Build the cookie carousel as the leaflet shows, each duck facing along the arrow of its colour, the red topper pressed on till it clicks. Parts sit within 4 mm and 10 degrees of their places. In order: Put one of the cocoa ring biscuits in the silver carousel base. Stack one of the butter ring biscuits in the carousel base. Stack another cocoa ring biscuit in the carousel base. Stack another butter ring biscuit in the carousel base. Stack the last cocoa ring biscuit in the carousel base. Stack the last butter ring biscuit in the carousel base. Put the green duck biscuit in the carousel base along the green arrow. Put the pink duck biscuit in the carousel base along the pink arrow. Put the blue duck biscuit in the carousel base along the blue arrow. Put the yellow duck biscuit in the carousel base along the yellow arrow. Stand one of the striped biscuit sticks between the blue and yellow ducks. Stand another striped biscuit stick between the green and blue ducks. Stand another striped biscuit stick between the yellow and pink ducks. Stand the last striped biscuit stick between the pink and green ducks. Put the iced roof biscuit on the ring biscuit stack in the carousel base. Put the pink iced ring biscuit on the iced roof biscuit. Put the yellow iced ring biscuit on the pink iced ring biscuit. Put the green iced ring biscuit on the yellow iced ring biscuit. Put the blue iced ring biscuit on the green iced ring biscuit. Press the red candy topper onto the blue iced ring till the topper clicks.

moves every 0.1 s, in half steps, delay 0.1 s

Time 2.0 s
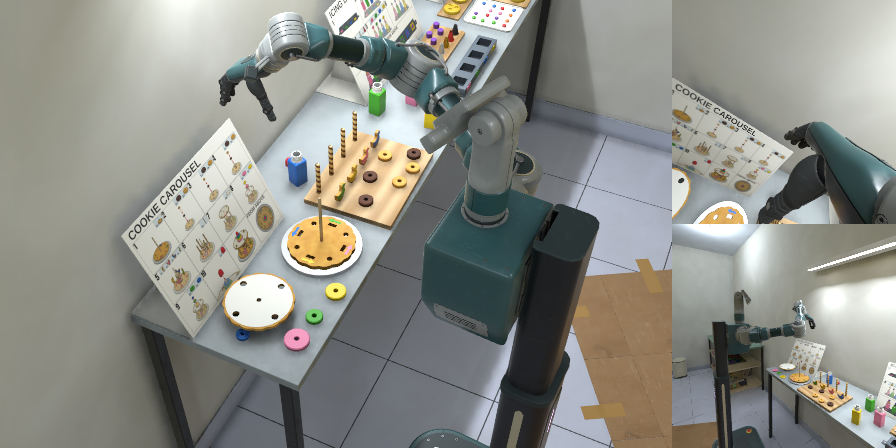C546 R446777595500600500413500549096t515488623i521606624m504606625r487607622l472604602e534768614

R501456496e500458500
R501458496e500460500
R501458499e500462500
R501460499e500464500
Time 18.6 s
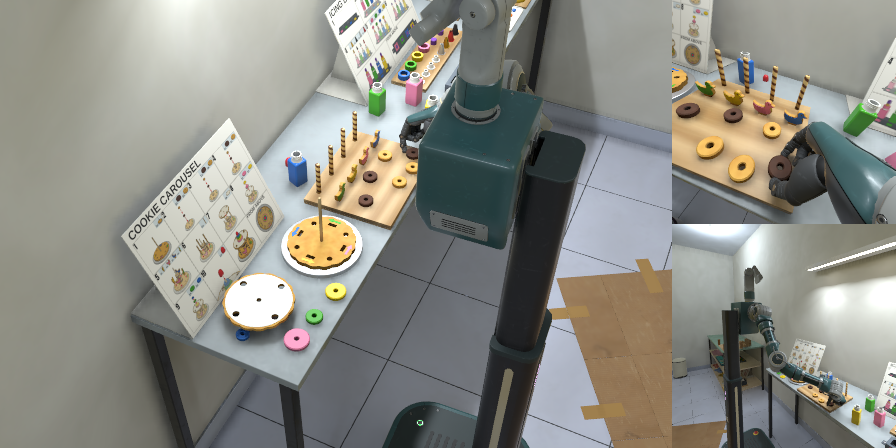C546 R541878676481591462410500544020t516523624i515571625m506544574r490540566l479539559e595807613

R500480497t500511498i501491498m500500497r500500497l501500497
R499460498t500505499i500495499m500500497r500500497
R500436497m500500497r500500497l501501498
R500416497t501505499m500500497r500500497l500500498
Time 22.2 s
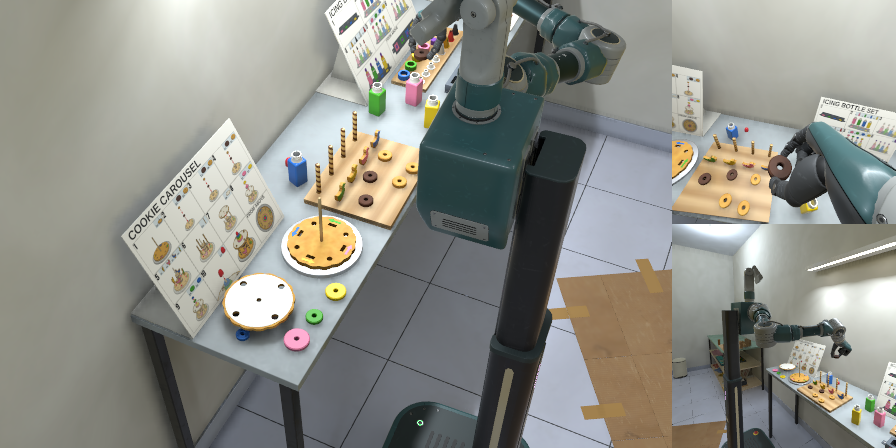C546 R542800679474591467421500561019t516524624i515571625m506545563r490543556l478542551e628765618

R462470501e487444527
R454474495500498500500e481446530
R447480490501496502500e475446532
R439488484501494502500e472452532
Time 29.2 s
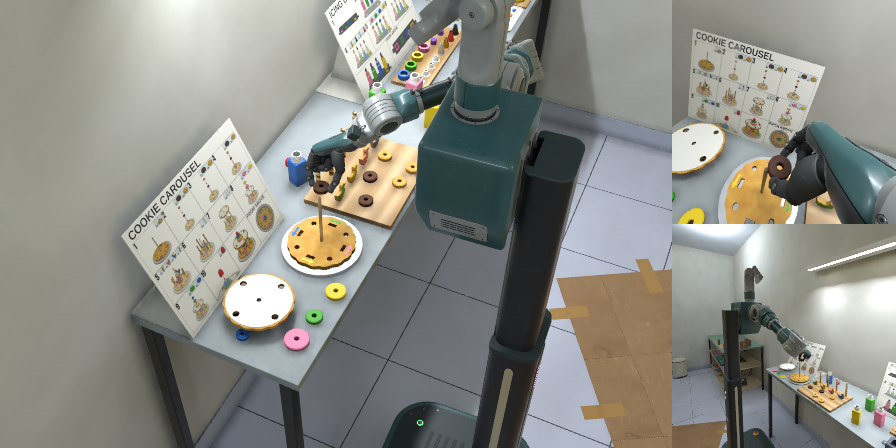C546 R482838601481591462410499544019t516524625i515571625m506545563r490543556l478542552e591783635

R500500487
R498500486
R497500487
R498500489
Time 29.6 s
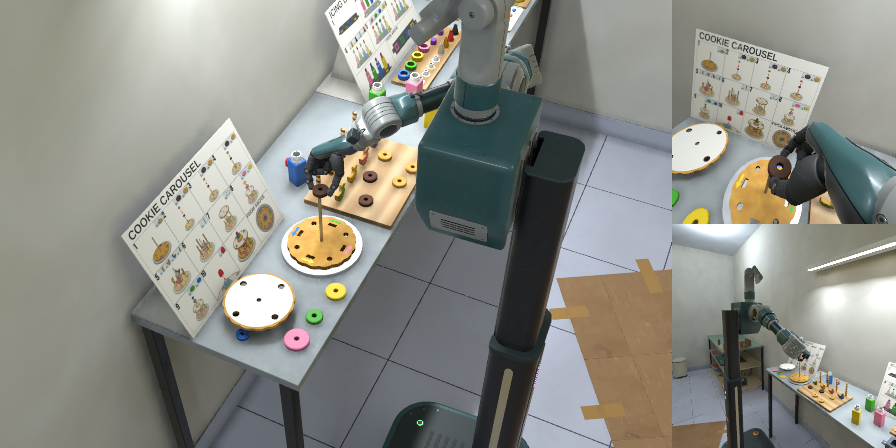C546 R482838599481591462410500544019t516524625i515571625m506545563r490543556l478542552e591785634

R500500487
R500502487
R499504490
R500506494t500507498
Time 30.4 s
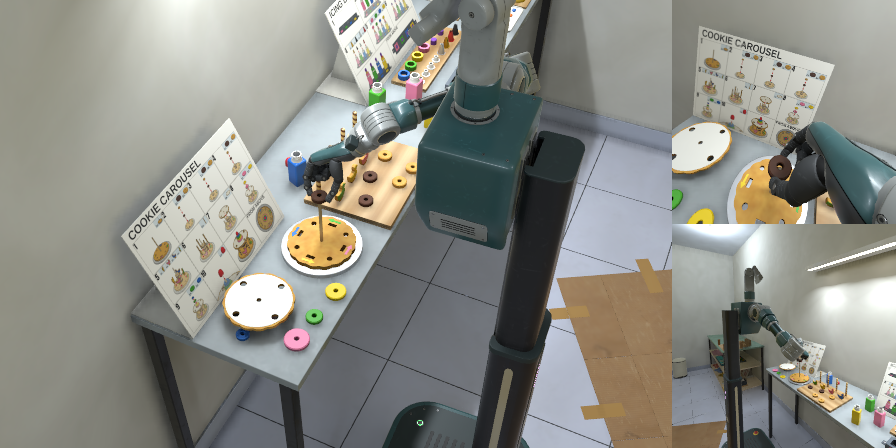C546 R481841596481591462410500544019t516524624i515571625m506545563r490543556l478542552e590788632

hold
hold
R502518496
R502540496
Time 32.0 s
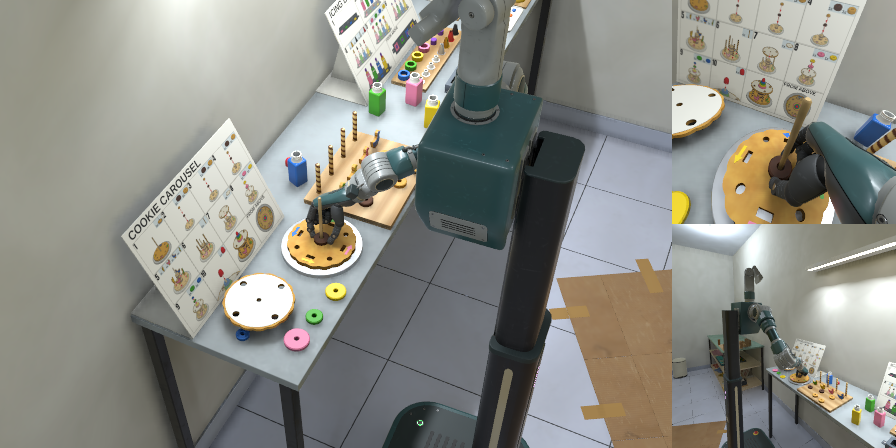C546 R481876596481591462410499544019t516524624i515570625m506545563r490543556l478542551e589804620

Rt500505499i501495499
Rt500502500i500498500m500500499
Rt500499500i500501500
Rt500499500i500501500
Rt500498500i500502500
Rt500498500i500502500
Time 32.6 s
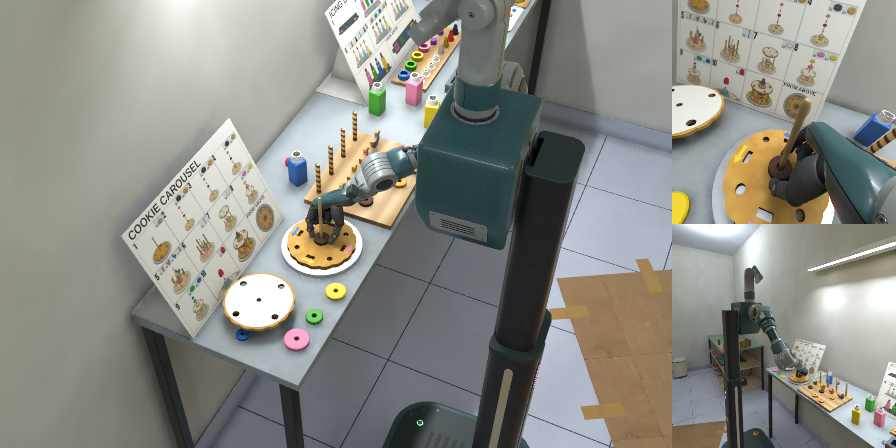C546 R481876596481591462410499544022t516522625i515572625m506545562r490543556l478542551e589804620

Rt500494500i500505500m500500502r500499501l500499501
Ri500505500m500499506r500500503
Rm500498507r500499504l501498505
R503500497m500499507r500497504l500499503
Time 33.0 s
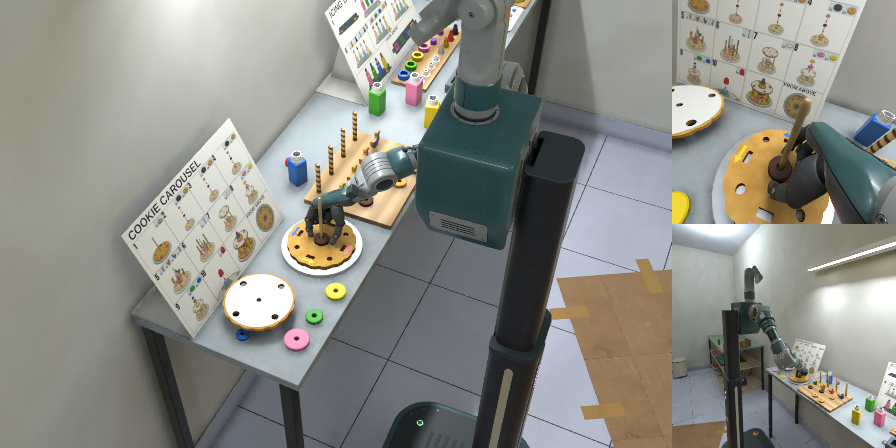C546 R481876596481591462410499544028t516517625i515577625m506544565r490542557l478541552e589804620

Rt499499500m500500506r500497504l501498504
Rr500498504l501499504
R500496500r500500502
R505484509m500500501r500500502l500500503
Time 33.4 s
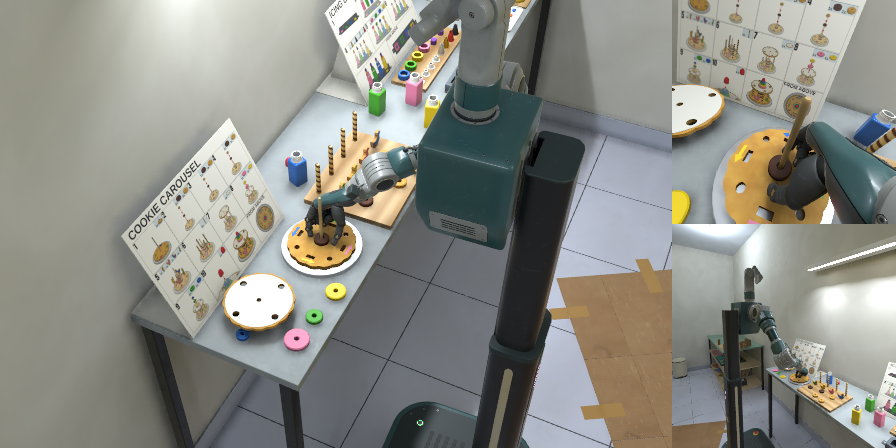C546 R481876596481591462410499544030t515516625i515578625m506543573r490539563l479539557e589804620

R515470521t500498500i500502500
R537472540t500497500i500503500r500500502
R557480557r500501501
R570488566r500501501
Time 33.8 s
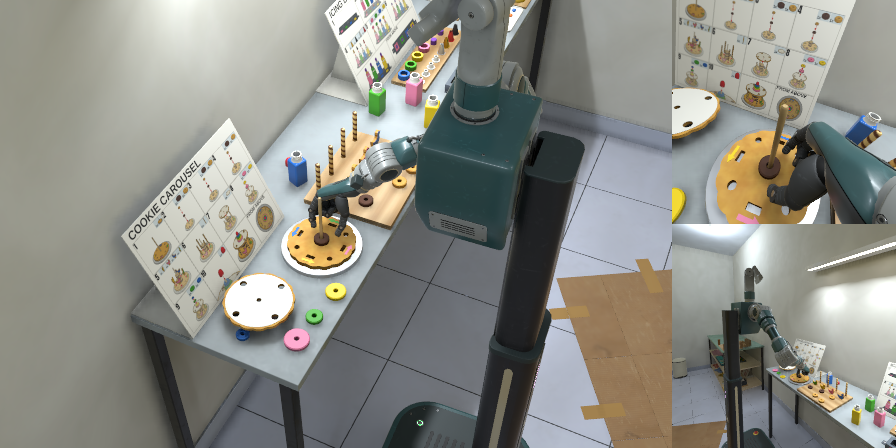C546 R485871601481591462410499544032t515514625i515580625m506543574r490539565l478539560e592798625

R573492569
R574494571
R574494571
R574496571
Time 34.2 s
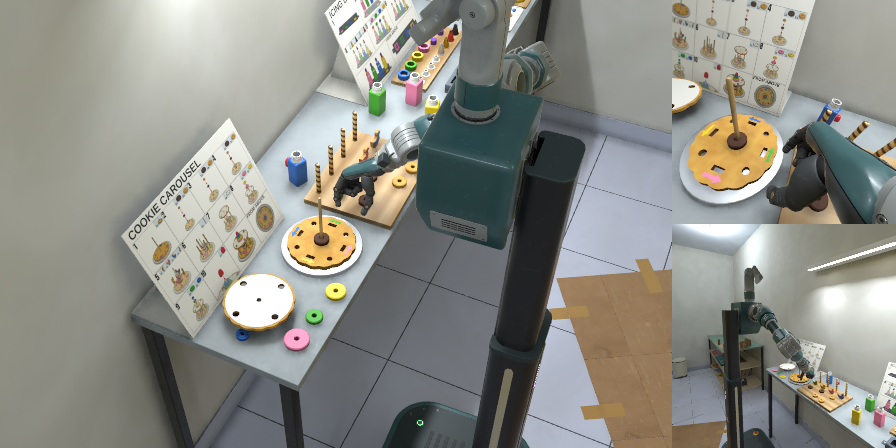C546 R501869617481591462410499545034t515513625i515581625m506543574r490540566l478539560e600780633

R574496571
R575496570
R574494568
R573496567
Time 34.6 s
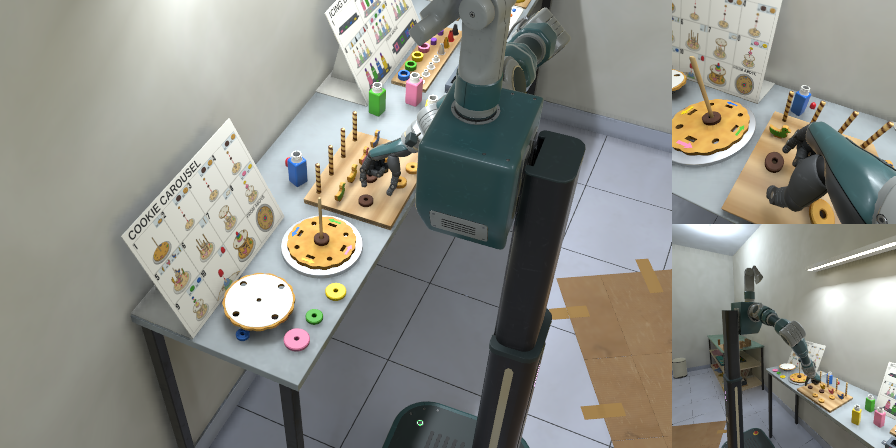C546 R517869633480591462410499545034t515513625i515581625m506543574r490540566l478539560e602764638

R566498562
R549498545499498498500
R533500527
R518500511502500499500
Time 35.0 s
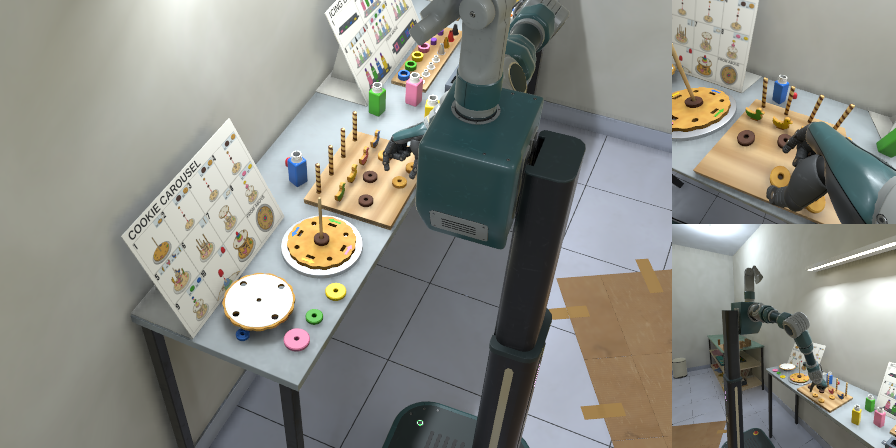C546 R531868647481590462410500544034t515513625i515581625m506543574r490540566l478539560e600755641

R508500501
hold
hold
hold
R496508495
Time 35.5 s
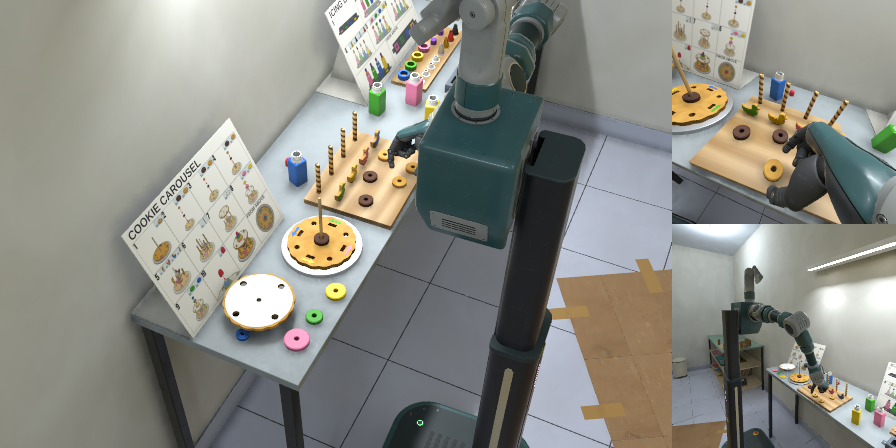C546 R533869649481591462410500544034t515513625i515581625m506543574r490540566l478539560e600754641

R492518494
R489528493
R489534493
R493530495
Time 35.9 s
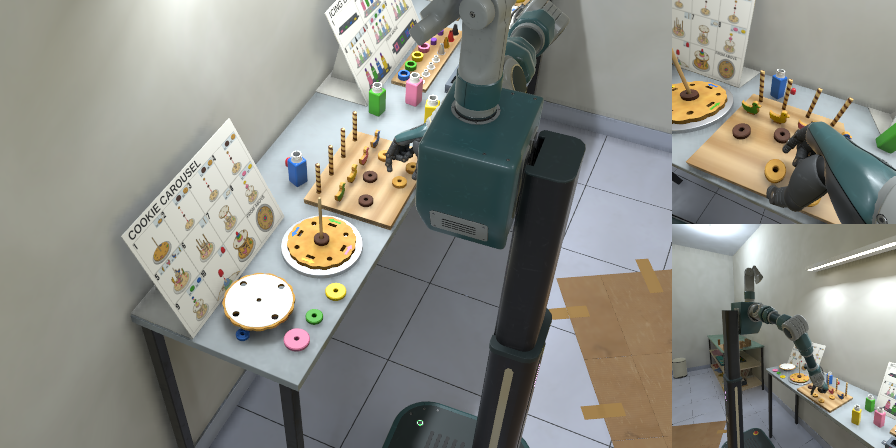C546 R531873648482591462410500544034t515513625i515581625m506543574r490540566l478539560e601760640

R497522497
R499512496
hold
hold
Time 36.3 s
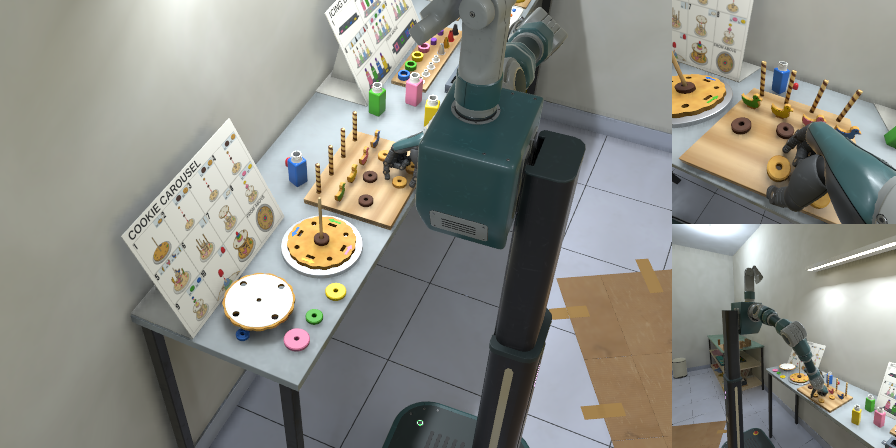C546 R530878648481591462410500544035t515512625i515581625m506543574r490540566l478539560e601766638

Rt500503500i500497500
Rt500509500i500492500
Rt500512500i500488500
Rt500512500i500489500
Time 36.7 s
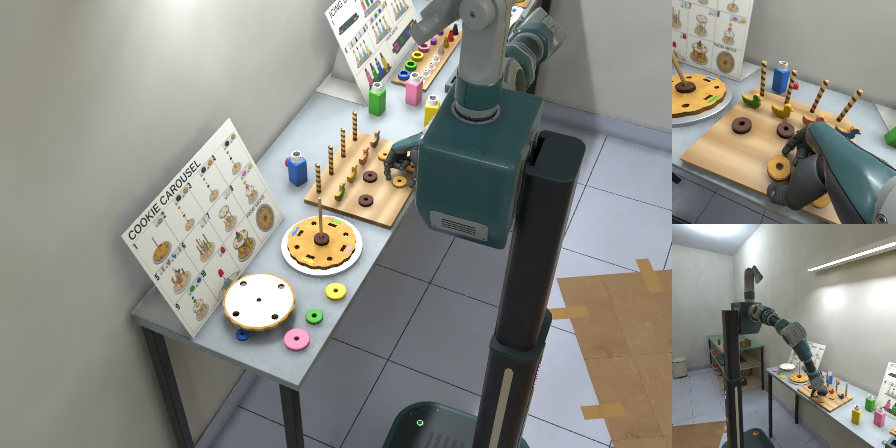C546 R530878648482591462410500544028t515516625i515575626m506543574r490540566l478539560e601766638

Rt499504500i500494500
hold
Rt500508498i501490498m500500498r500500498l500501498
Rt500515496i502485496m500500497r500500497l501500497
R500496497t501518495i503483495m500500497r500500497l501501497
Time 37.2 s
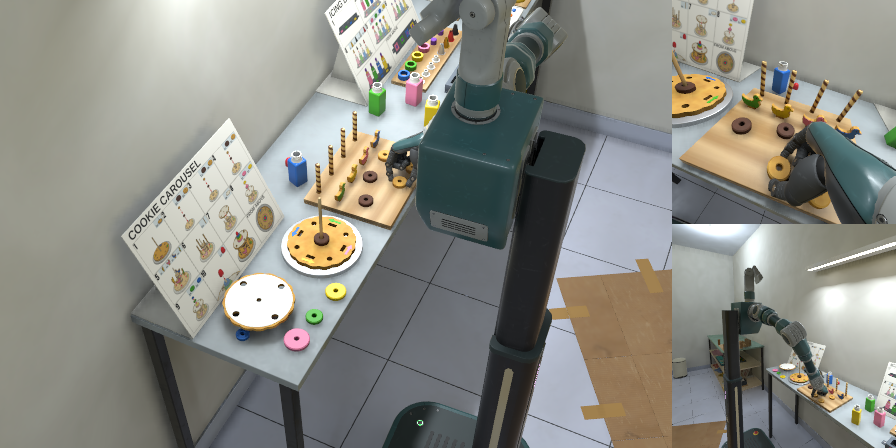C546 R530878648482591462410500544020t516521625i515569626m506543574r490540566l478539559e601766638

R496480493t501511497i502489497m500500497r500500497l501501497
R487464485t501506499i501494498m500500497r500500497
R467454465m500500497r500500497l500500498
R448448445m500500497r500500497l500500498
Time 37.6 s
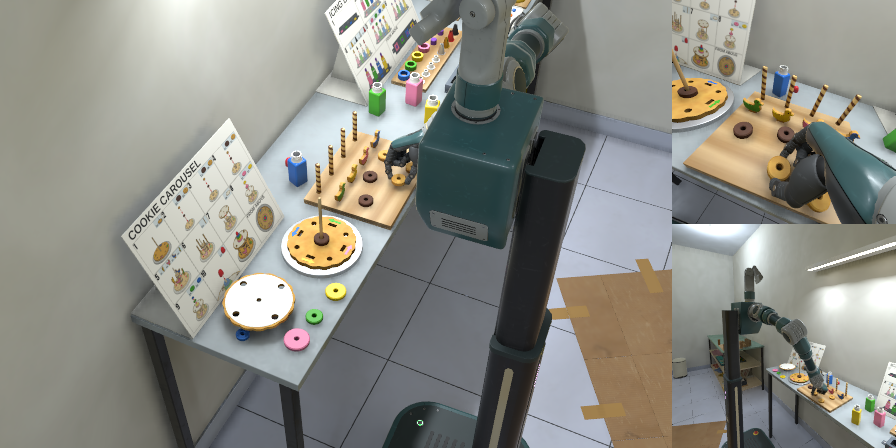C546 R529874647481591462410500544019t515522624i516569625m506543569r490540561l479540555e601763639

R440446436i500493499m500500497l500500498
R437446433t501509498i500492498m500500497r500501498l500501498
R436444434t501511498i501490498m500500497r500501498l500501498
R436444434t501512497i501488497m500501498
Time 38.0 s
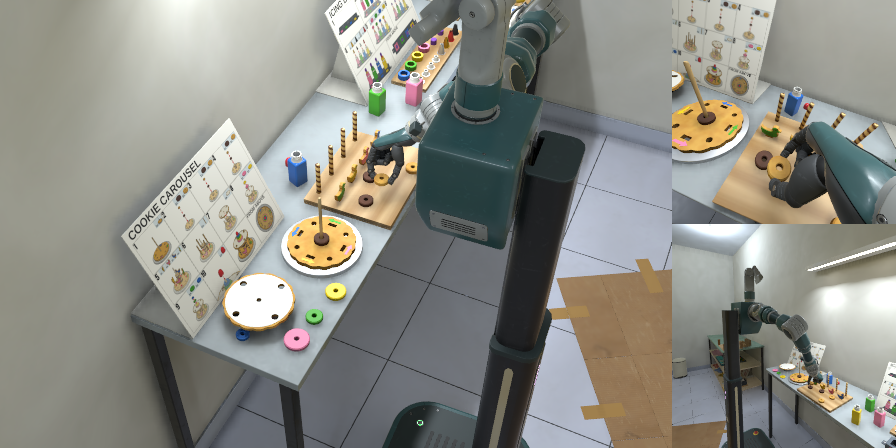C546 R516863634482591462410500544019t515522624i515569625m506543566r490540558l479540553e601759640

R436444434t501514497i502486497r500501499l500501499
R436446434t501515497i502485496m500501499e490520501
R436446434t502516497i503484496r499501499e483532499
R436446434r499501499e483542496
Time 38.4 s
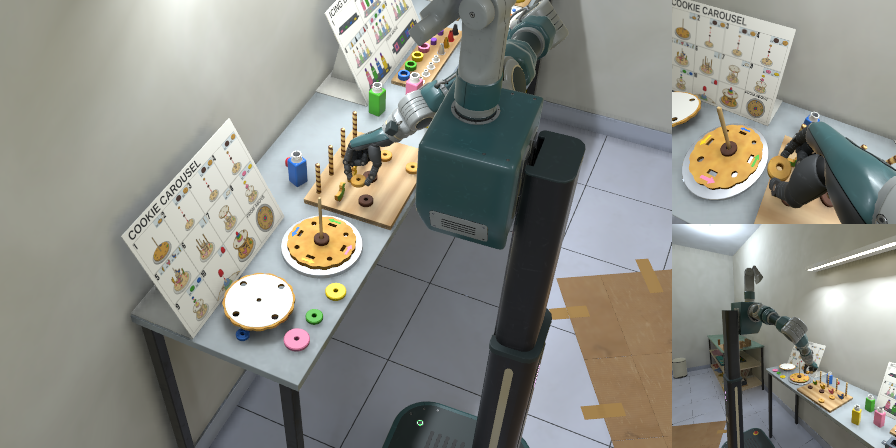C546 R502851620482591462410500544019t515523624i515568625m506545563r490542557l478542551e601762639

R437448436498500501500e479554491
R442454439e474560488
R457470453e477552488
R473484468t500510498i501489497r500501499l500500499e482534492
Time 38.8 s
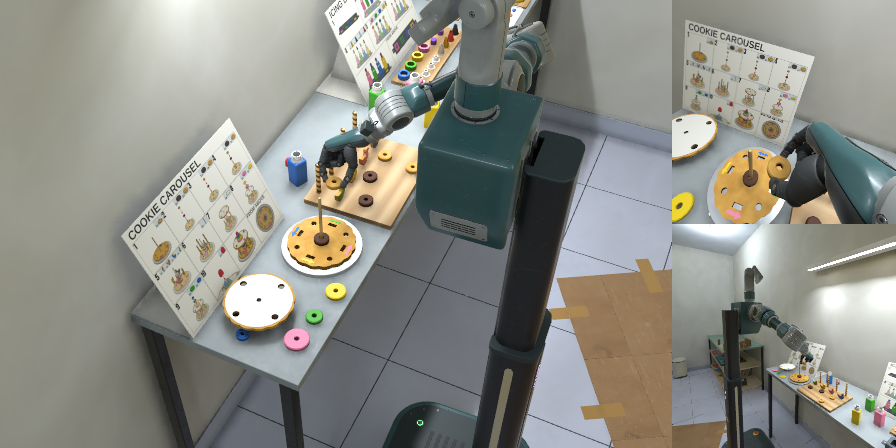C546 R488840607481591462410500544019t516523624i516569625m506545563r490542556l478542551e596775637

R487492482t500508498i500491498
R497496490t500506499i500493499r500501500
Rl501500501
Rr500500501
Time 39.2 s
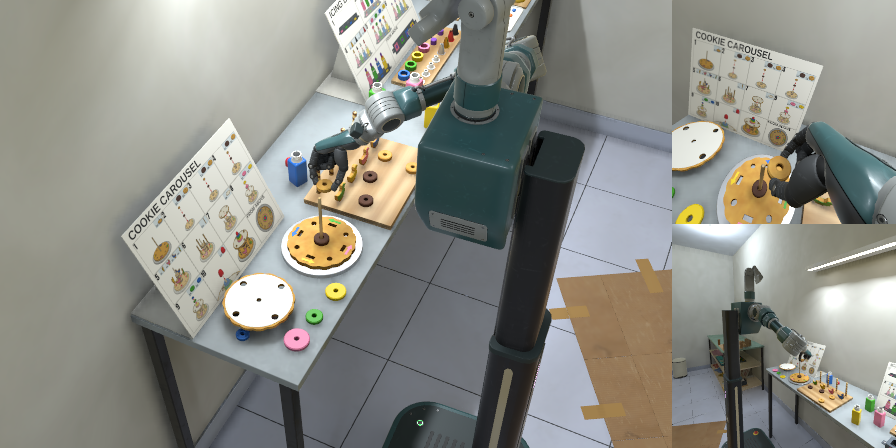C546 R484838602481591462410500544020t516522624i515569625m506545563r490543555l478542550e593780636

hold
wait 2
R499498496
R498500491
R495500488
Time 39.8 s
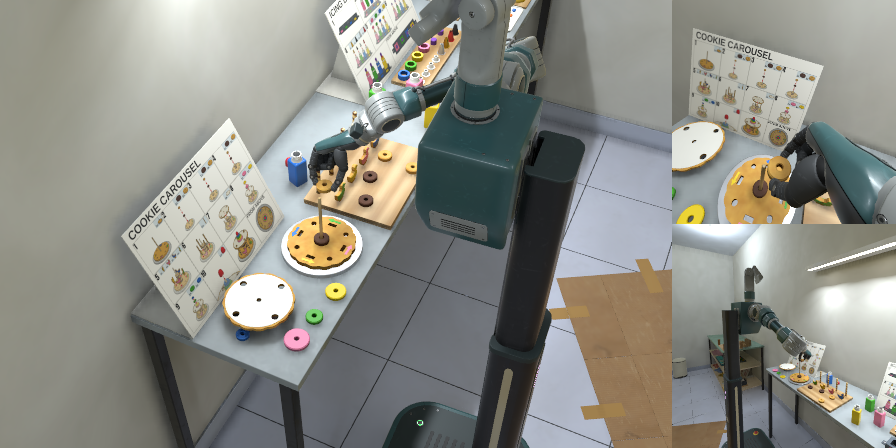C546 R484838602481590462410500544020t516522624i515569625m506545563r490543557l478542551e593781636

R495500488
R495500488
R495500488
R495500488
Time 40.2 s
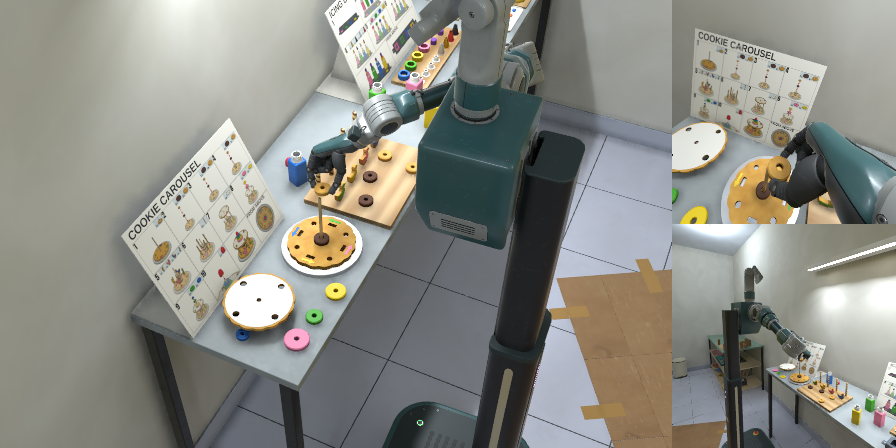C546 R483838600481590462410500544020t516522624i515569625m506545563r490543557l478542551e592783635

R497500487
R497500487
R495500488
R495502488
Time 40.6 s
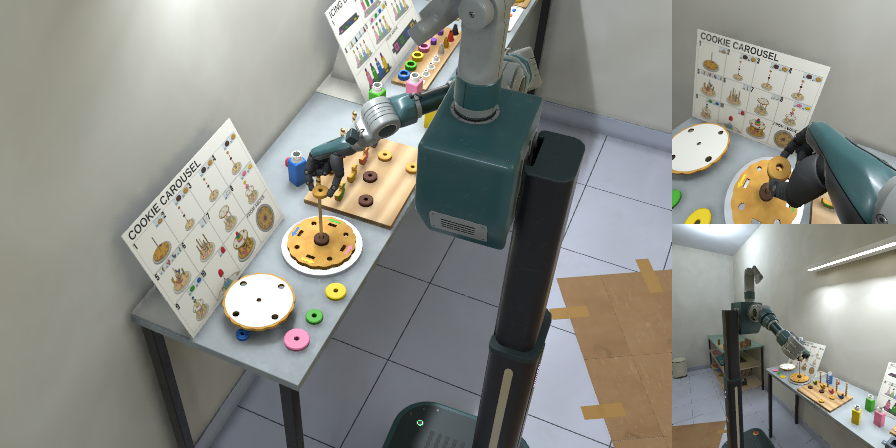C546 R481839598481590462410500544020t516522624i515569625m506545563r490543557l478542551e591786634

R497504490
R499506493
R502508496
R500510497
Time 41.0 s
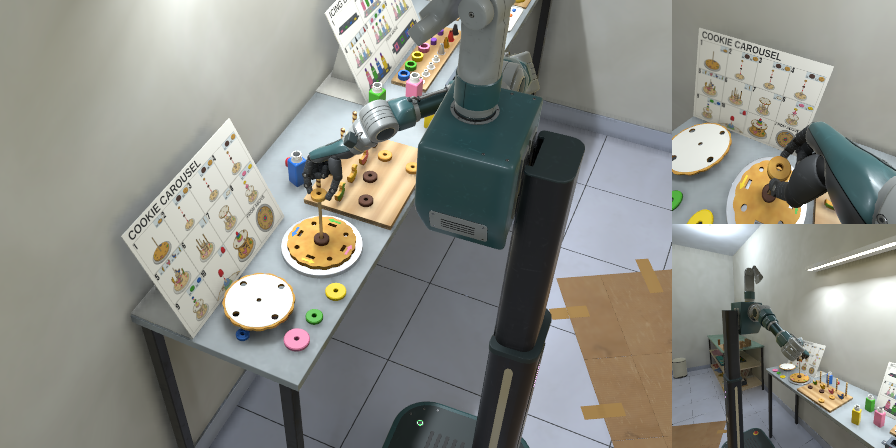C546 R481840597481590462410500544020t516522624i515569625m506545563r490543557l478542551e590788633

R500510497
R500506497
hold
hold
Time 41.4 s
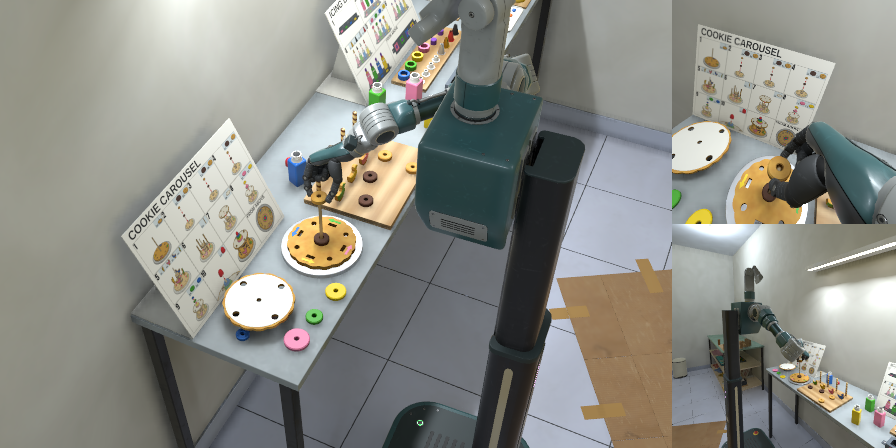C546 R481842597481590462410500544020t516522624i515569625m506545563r490543557l478542551e590789632

R503516497
R502536499
R500556497
R500572497
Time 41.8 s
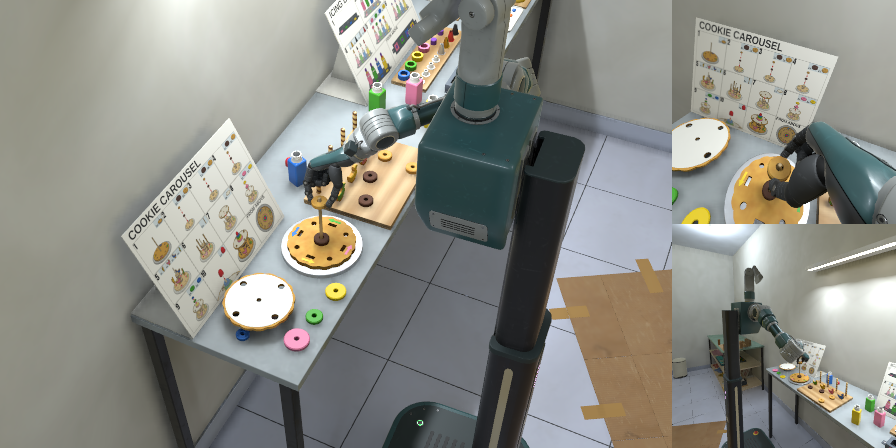C546 R481847597481590462410500544020t516522624i515569625m506545563r490543557l478542551e590791631

R502580496
R502580499t500508499i502492498m500500501
R502570499t500510498i502490497
R502558499t500512498i502489497m500501500
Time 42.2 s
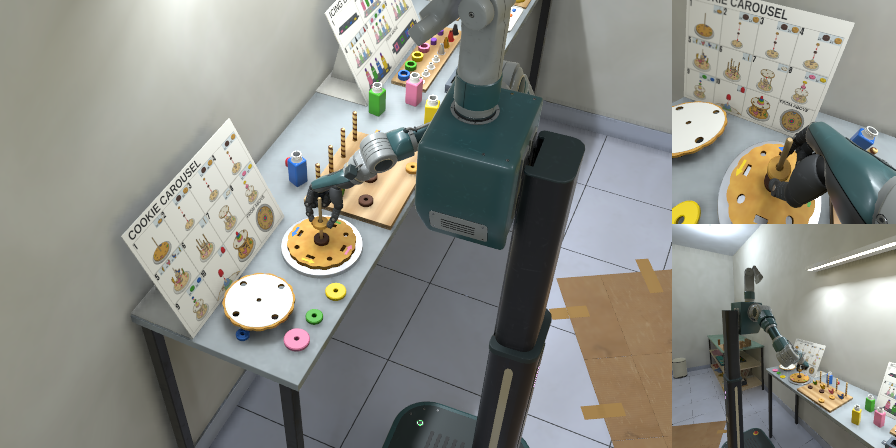C546 R481864597482590461410500544020t515522624i515568625m506545563r490543557l478542551e590798625

R503540497t501510498i501491498m500500499r500500499l500500499
R502524496t501507499i501494499
R500510497
Rm500500501l500500501
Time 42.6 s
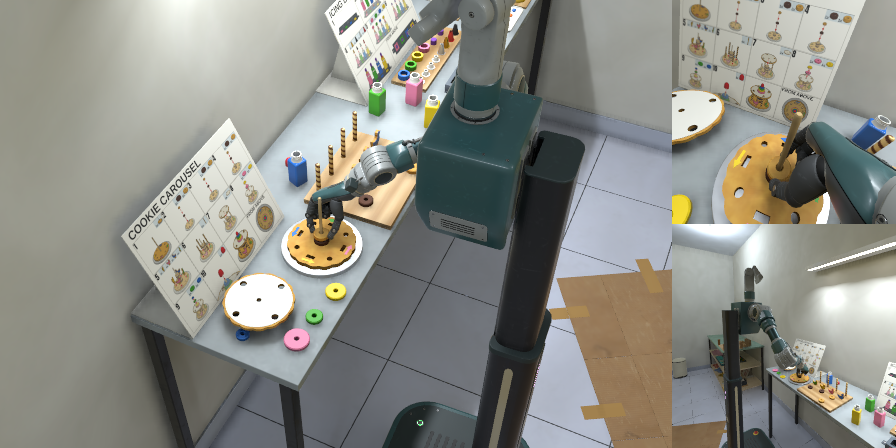C546 R481872597481590462410500544020t515522624i516569625m506545563r490543556l478542551e589802621

Rr500500501
hold
Rt501505499i500495499
Rt500502500i500498500r500500499
Rt500499500i500501500
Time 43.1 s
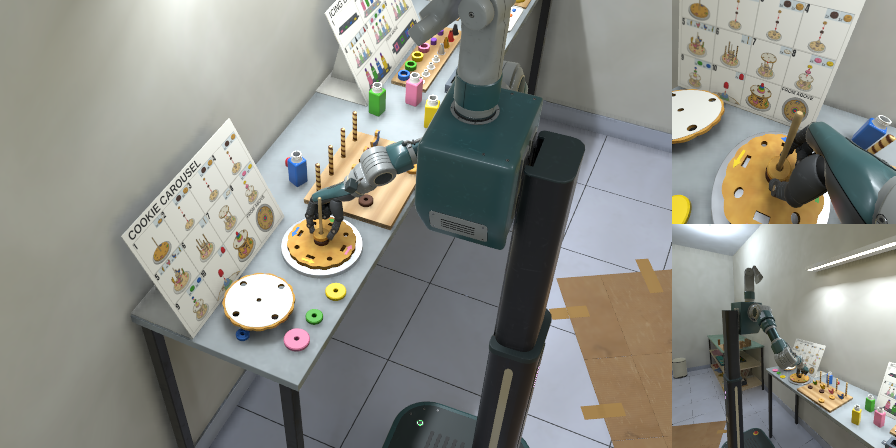C546 R481872597481590462410500544020t515522624i515569625m506545564r490543557l478542552e589802621

Rt500499500
Rt500498500i500502500
Rt500498500i500502500
Rt500495500i500506500m500499501r500499501l500499501
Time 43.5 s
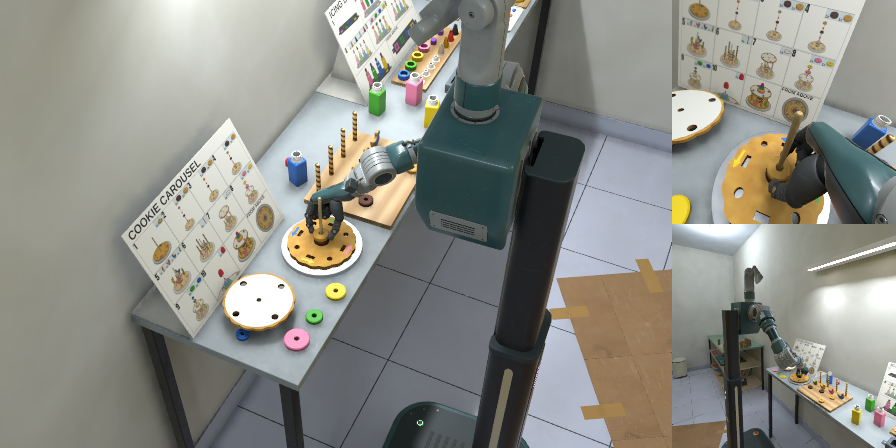C546 R481872597481590462410500544023t515520625i515571626m506545564r490543556l478542552e589802621

Ri500507500m500499505r500498504l501498503
Rm500499507l500499502
Rt500499500m500499507r500499507l501499505
R502498499m500500505l500500503
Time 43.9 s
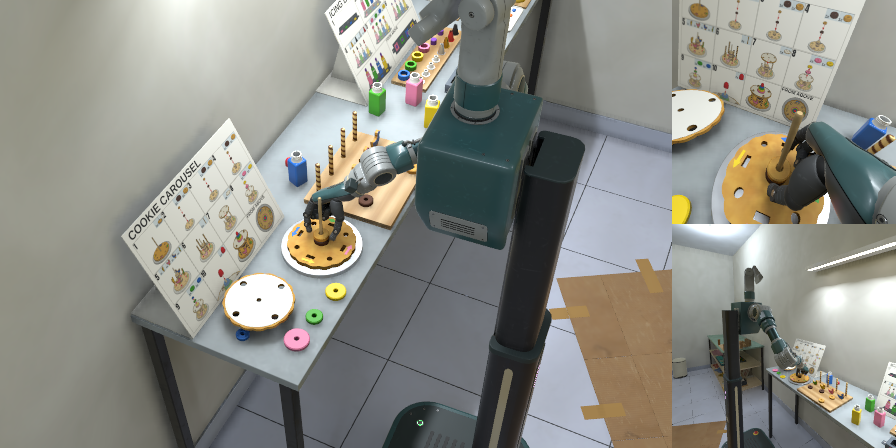C546 R481872597481590462410500544030t515515625i515578626m506544570r490541560l478540554e589802621

R507486508m500500503r500500504l500500503
R513472518t500498500i500502500m500500502r500500502l500500502
R530474538i500503500r500500502e521450537
R548482553t500498500e529432543
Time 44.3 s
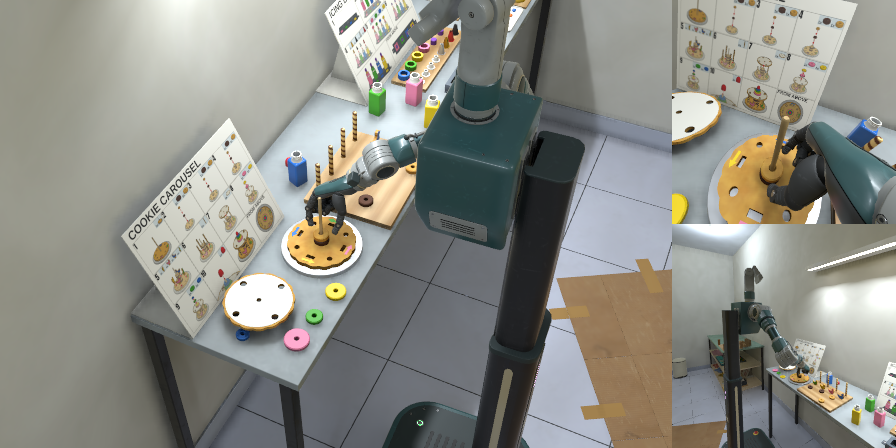C546 R483869600481590462410500544032t515514625i515579626m506543574r490540565l478540558e590800623

R560492564e532424544
R564498566l501499501e528422539
R566500568e523422536
R566500568e517422533
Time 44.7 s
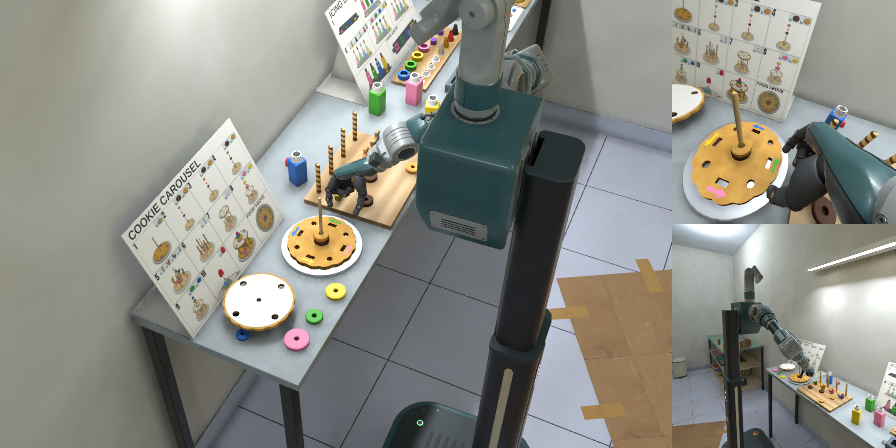C546 R496868615481590462410500544034t515513625i515581626m506543574r490540566l479539559e597784632

R563502564e506430529
R556502560
R542504543
R528506523
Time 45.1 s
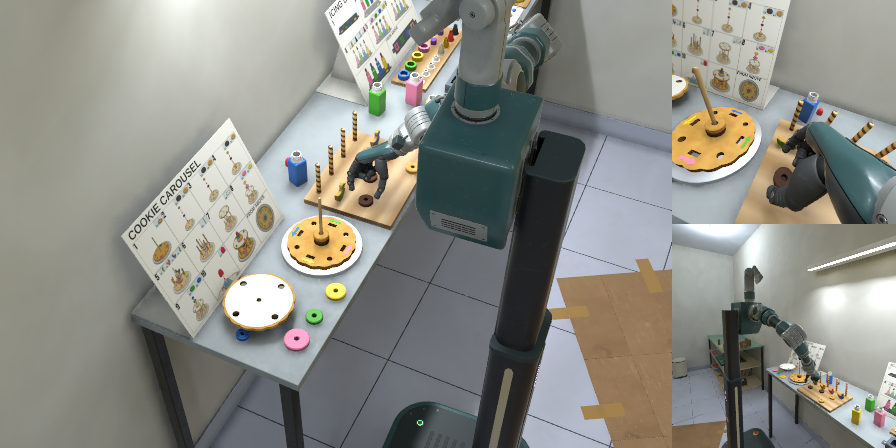C546 R509868629481590462410500544034t515513625i515581625m506543574r490540566l479539560e599769638

R515504508
hold
hold
R502498496
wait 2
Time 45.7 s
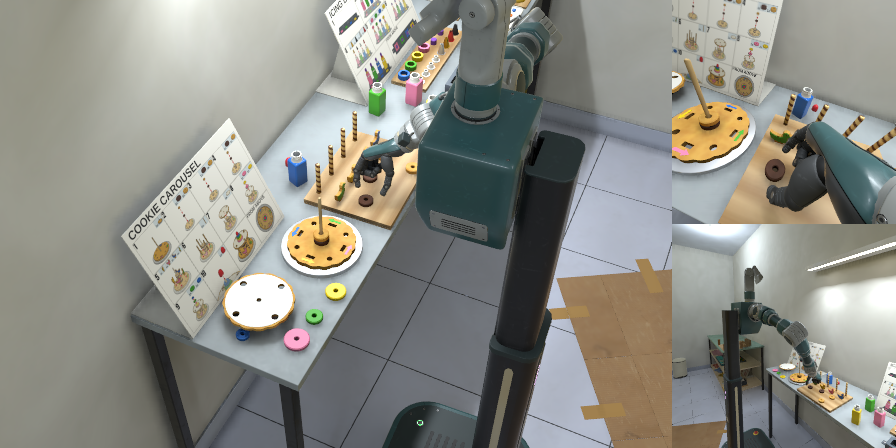C546 R511869631481590462410500544034t515513625i515581625m506543574r490540566l479539560e599766639

R497508497
R492520497
R486528496
R488532495
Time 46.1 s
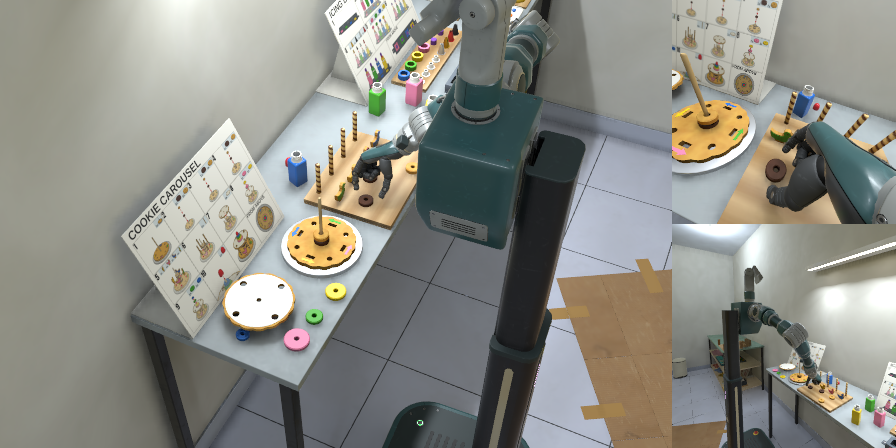C546 R510872631481590462410500544034t515513625i515581625m506543574r490540566l479539560e597768639

R493528495
R499522496
R502512496
hold
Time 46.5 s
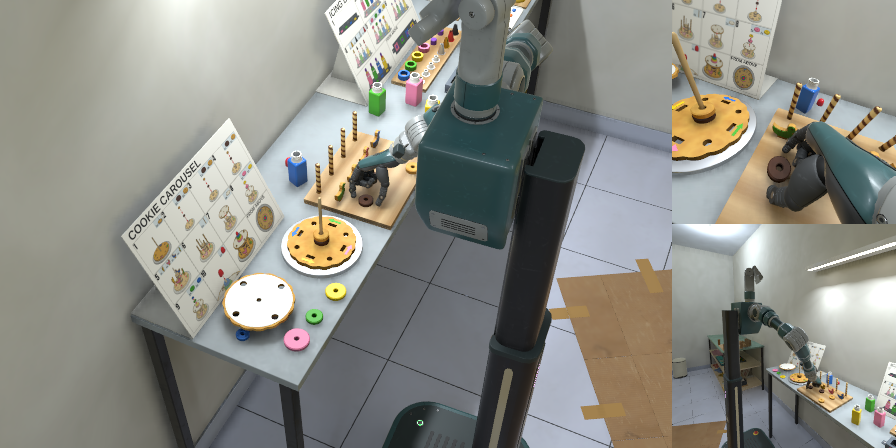C546 R508878631481590462410500544034t515513625i515581625m506543574r490540566l479539560e594774638

hold
Rt500503500i500497500
Rt500508500i500492500
Rt500512500i500488500
Rt500511500i500489500
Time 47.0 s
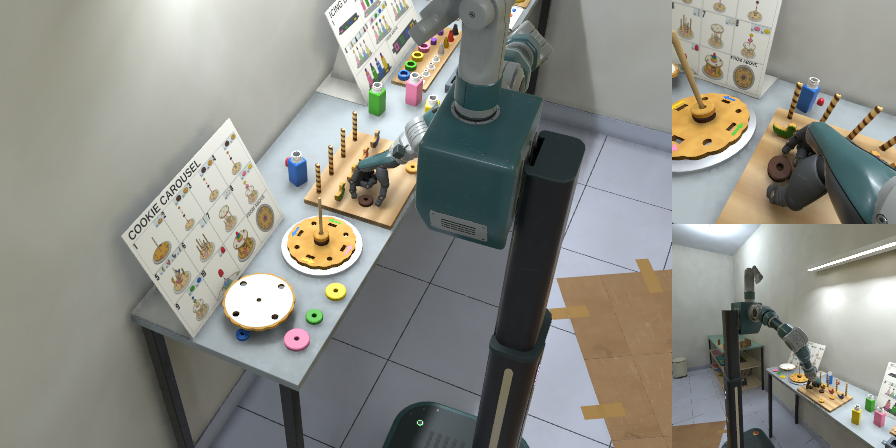C546 R508878631481590462410500544030t515515625i515578626m506543574r490540566l479539560e594774638

Rt500503499i500496499r500500499
Rt500507498i501493498m500500498r500500498l500500498
R500496497m500500497r500500497
R498478494m500500497r500500497l501500497
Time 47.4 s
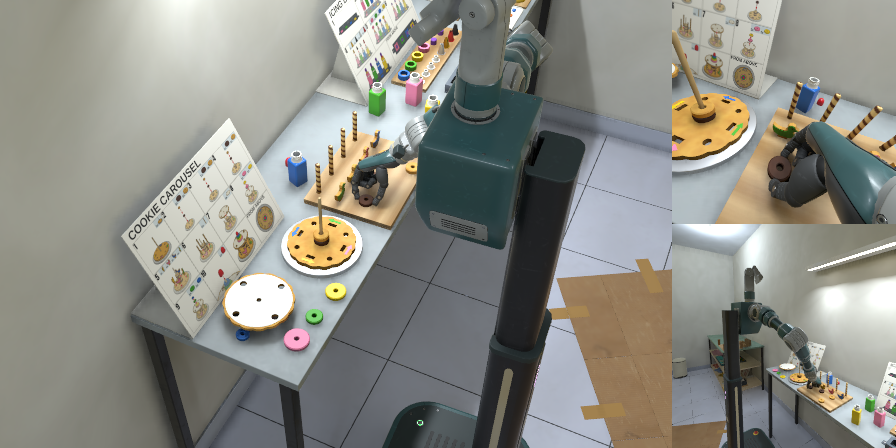C546 R508878631481590462410500544021t515521624i515570625m506543574r490540565l479539559e594774638

R491460487i500493499m500500497r500500497
R477442467m500500497r500500497l501501497
R460430450m500500497r500500497
R453424442
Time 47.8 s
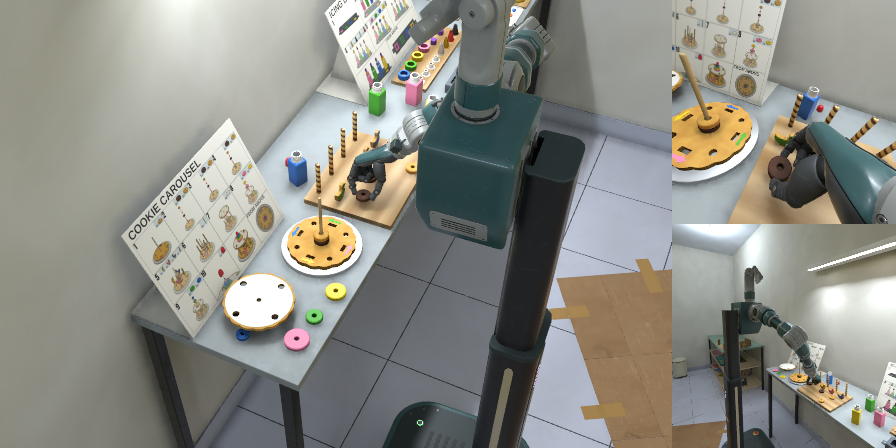C546 R505870628481590462410500544020t515522624i515570625m507543569r490540562l479539556e597771638

R451422439t501509499i501491498m500500497r500500497l500500498
R449420441t501510499i501490498m500500497l500500498
R451422442t501512498i502488497m500500497r500501497
R452424444t501514497i502486497m500501498l500501499e480508504
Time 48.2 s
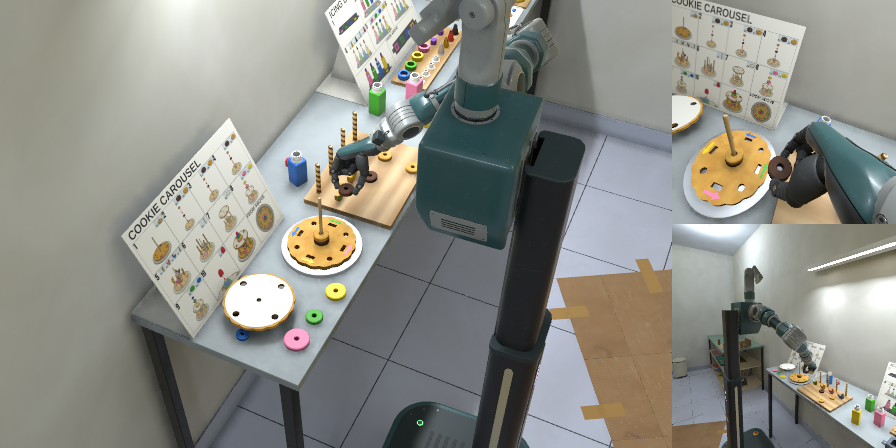C546 R495854616481591462410500544019t515522624i515570625m507543566r490540559l479540553e598772638

R456432446t501515496i502485496m500501498l500501499e477514504
R466452458t501516496i502484496r499501499
R478474469m500501499l500501499
R489488481t502513497i502487497r499501499
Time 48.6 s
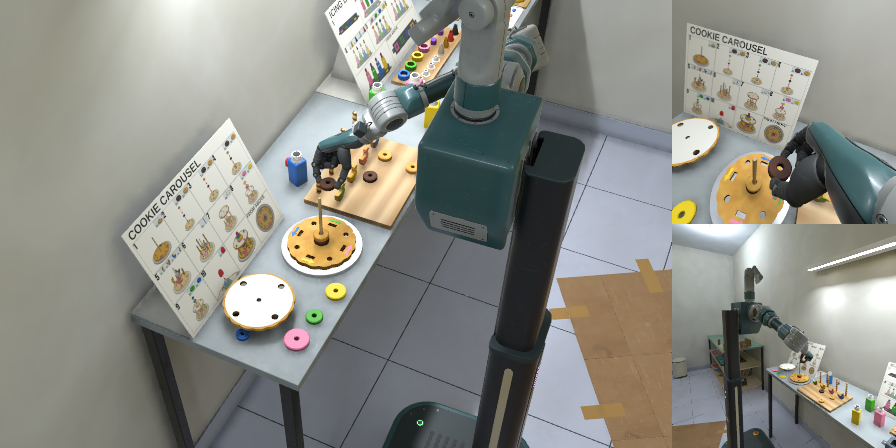C546 R485840605481591462410500544019t515523624i515569625m507544563r490541557l479541552e593776638

R497494490t501507499i501492499r500501499
Rt501505499i501494499
Rr500501500
R500500497i501493498m500500501
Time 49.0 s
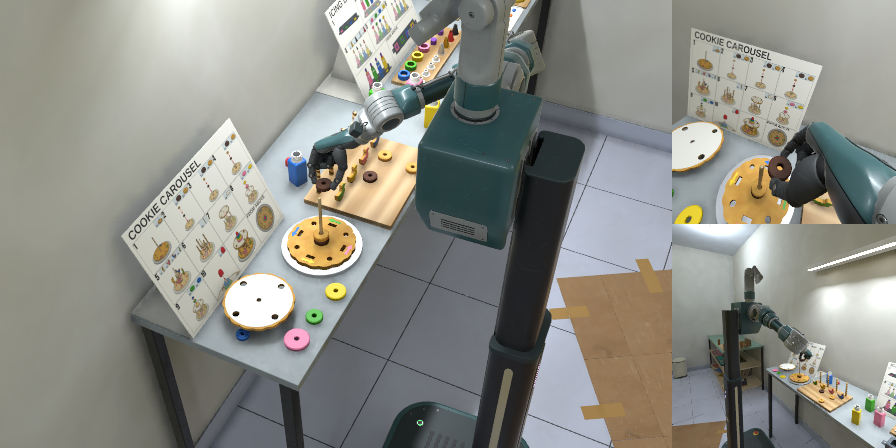C546 R484838603481591462410500544020t515523624i515570626m507545563r490542556l478542551e592778638

hold
hold
hold
hold
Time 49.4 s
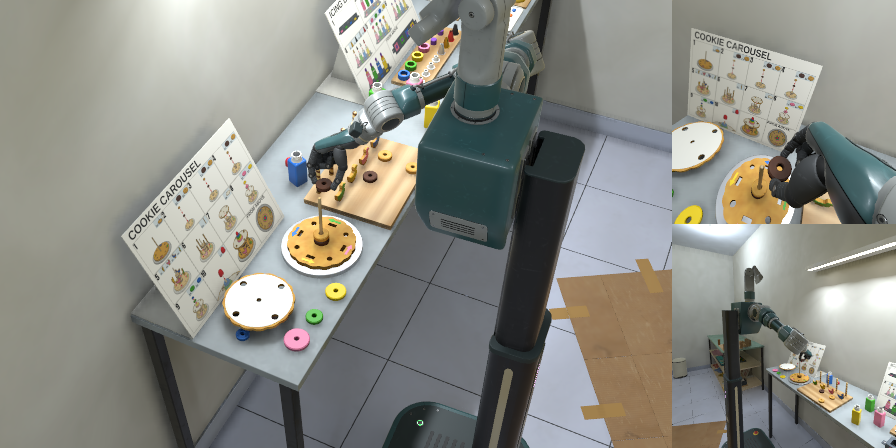C546 R483838603481590462410500544021t515522624i515570625m507545564r490543556l478542551e592778637

R499500493
R498500489
R497500487
R497500487
R497500487
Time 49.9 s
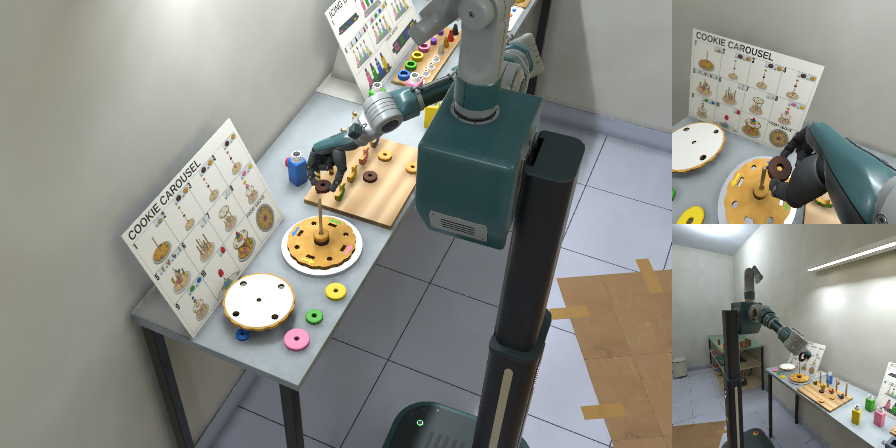C546 R483838602481590462410500544021t515522624i515570625m507545564r490543556l478542551e591780637

R497500487
R498500489
R498500489
R497500487
